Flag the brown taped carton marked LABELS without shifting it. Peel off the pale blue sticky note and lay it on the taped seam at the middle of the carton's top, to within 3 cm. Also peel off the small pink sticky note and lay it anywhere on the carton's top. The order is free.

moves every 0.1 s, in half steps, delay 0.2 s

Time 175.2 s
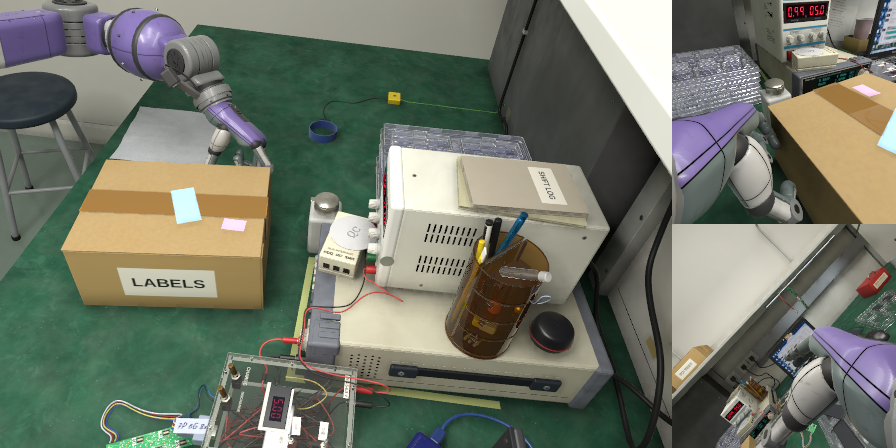C544 R367584300575507565566488425096t515488623i521606624m504606625r487607622e289651309 L470640422489586451402500520028t516483607i516424608m506456574r490459566e388607490

L500500498
L501500492
L504500491
L503500492
Li500499500
hold
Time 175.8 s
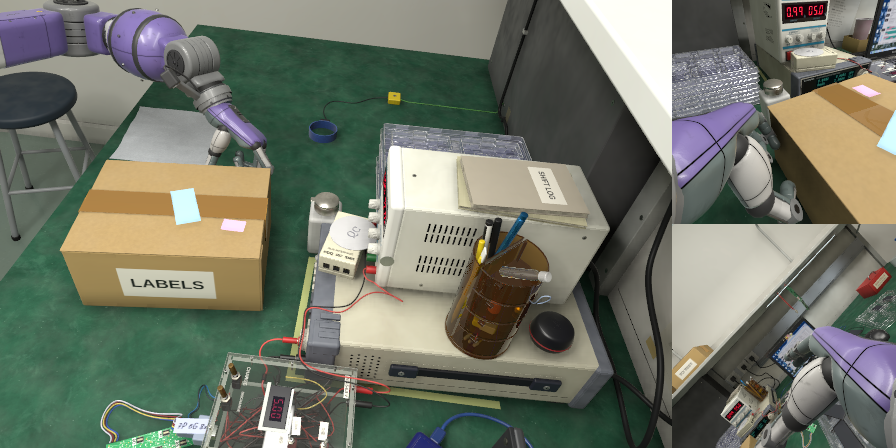C544 R367584300575507565566488425096t515488623i521606624m504606625r487607622e289651309 L470640421489586451402500520028t516483607i516424608m506456574r490459566e389606490

hold
hold
hold
L495496517
L490488535
L488464543
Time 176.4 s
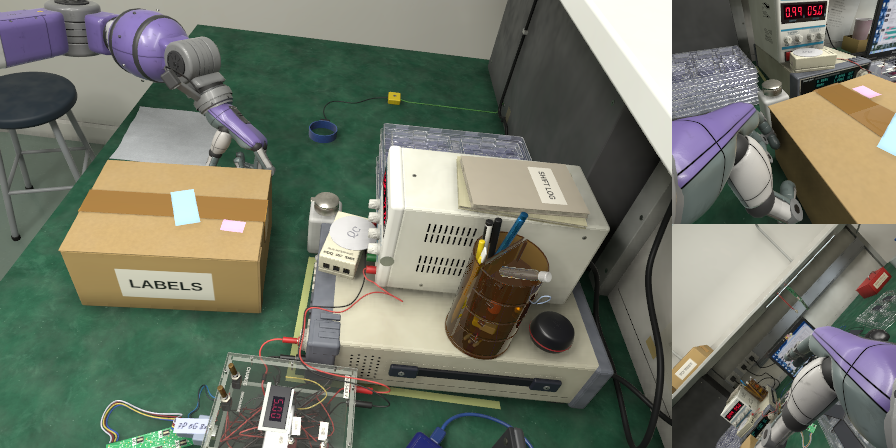C544 R367584300575507565566488425096t515488623i521606624m504606625r487607622e289651309 L471640421489586451402500521028t516483607i516423608m506456574r490459566e389606490

L489440537e483498507
L489418527e495492503
L491402519e506486501
L492400513e516476499
L494406511e519478497
